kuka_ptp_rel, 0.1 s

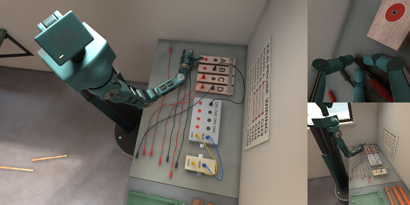R joints -76 11 74 98 -38 80, 71 549 20, -32 70 -64, 26 -58 -77, 22, tips 0 -20 152, 16 9 152, -16 9 152. Torso joints 666. Base. Camera 550 -42 1247, -33 15 -93, 70 70 -14

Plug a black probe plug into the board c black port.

GRIP(7.9)
SET_thumb({thumb_x 0.0, thumb_y 9.3, thumb_z 0.0})
SET_index({index_x -10.1, index_y -5.2, index_z -0.4})
SET_middle({middle_x 10.0, middle_y -6.0, middle_z -1.0})
